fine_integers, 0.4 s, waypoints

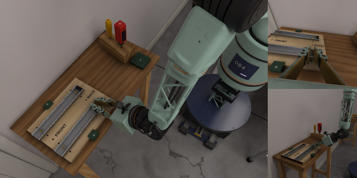R 795 -359 48, 18 -84 -51, -98 -20 -1, 16. Base. Camera 973 46 907, -35 -35 -87, -70 71 0
79480,-35889,4815,17755,-14537,10276,1552,0,0,0

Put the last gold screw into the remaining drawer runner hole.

79471,-35930,4836,17724,-14414,10222,753,-11,-1,1
